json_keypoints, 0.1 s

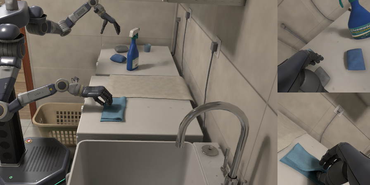R 544 -292 33, 60 -1 -80, 80 -1 60, 12, tips 15 32 124, 21 61 125, 4 58 126, -13 59 122, -28 59 110. L 515 446 179, 0 0 -100, -100 0 0, 96, tips 15 12 123, 21 -106 124, 4 -106 125, -13 -107 122, -28 -104 102. Camera 620 -1495 744, 6 88 -47, 100 -4 5
{"right": {"points": [472.8, -290.6, 129.1, 531.2, -291.7, 23.0, 557.3, -292.1, 42.4], "thumb": [15.1, 31.8, 124.1], "index": [21.0, 60.8, 125.2], "middle": [3.9, 57.7, 125.6], "ring": [-12.8, 58.7, 121.7], "little": [-28.1, 58.9, 109.5]}, "left": {"points": [515.2, 445.9, 299.0, 457.0, 445.8, 179.1, 573.0, 445.9, 178.9], "thumb": [15.1, 12.0, 123.1], "index": [21.1, -105.7, 124.2], "middle": [4.0, -106.2, 125.3], "ring": [-12.5, -106.9, 121.5], "little": [-28.1, -104.4, 102.2]}}

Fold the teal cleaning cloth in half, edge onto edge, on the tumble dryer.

{"right": {"points": [458.0, -290.5, 120.2, 530.4, -291.7, 23.6, 549.4, -292.0, 41.4], "thumb": [15.1, 35.0, 124.1], "index": [21.0, 55.8, 125.2], "middle": [3.9, 56.9, 125.5], "ring": [-12.8, 56.7, 121.7], "little": [-28.0, 58.3, 109.5]}, "left": {"points": [515.3, 445.9, 298.6, 457.2, 445.9, 178.6, 573.2, 445.9, 178.5]}}
